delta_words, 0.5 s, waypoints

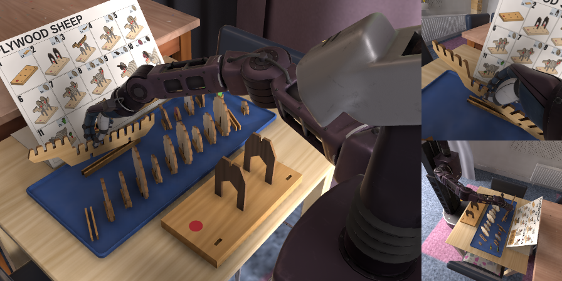R -262 631 737, -28 91 -32, -75 -1 66, 1, tips 14 33 104, 19 47 103, 3 46 101, -8 34 55, -18 33 50. Base. Camera 712, 0 65 76, 100 0 0

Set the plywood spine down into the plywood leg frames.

R right 56 up 84 near 23 tipaway 0 close 1t499508497i500496498m500498499r500500500l500500500 B500500500
